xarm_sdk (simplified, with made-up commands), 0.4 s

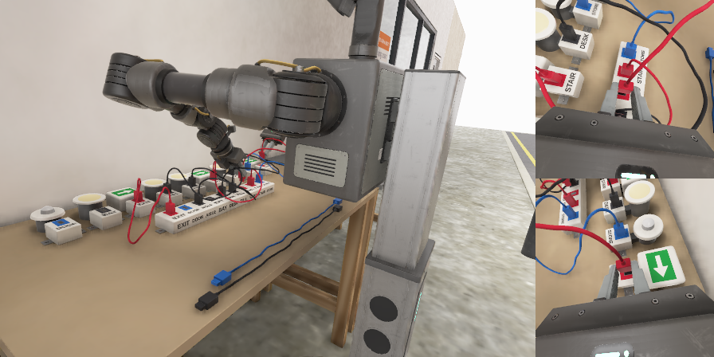R 606 -428 100, -1 72 -69, 100 1 0, 23. L 460 -78 100, 0 -68 -73, -100 0 0, 23. Base. Camera -215 756 400, 53 -80 -28, -82 -57 7
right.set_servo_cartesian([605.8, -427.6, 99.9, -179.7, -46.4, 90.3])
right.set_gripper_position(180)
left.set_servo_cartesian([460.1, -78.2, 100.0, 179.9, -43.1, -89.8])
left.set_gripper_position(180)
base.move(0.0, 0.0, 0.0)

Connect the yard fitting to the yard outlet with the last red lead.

right.set_servo_cartesian([605.0, -427.5, 73.9, -180.3, -46.3, 90.8])
right.set_gripper_position(3)
left.set_servo_cartesian([459.2, -78.1, 73.8, 180.2, -43.7, -90.4])
left.set_gripper_position(3)
base.move(0.1, 0.0, 0.0)
